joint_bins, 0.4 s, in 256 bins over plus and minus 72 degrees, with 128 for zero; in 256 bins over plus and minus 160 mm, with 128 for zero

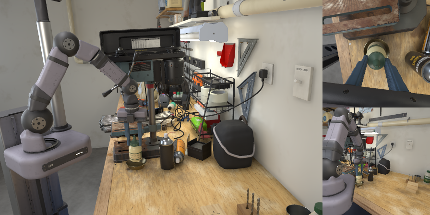R joints -69 22 114 7 43 122, 175 371 1028, -7 6 -100, 85 53 -3, 44. Torso joints 914. Camera 981 -394 1497, -61 74 -27, 78 62 -5

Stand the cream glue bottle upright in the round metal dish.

128 129 128 128 126 128 67 128
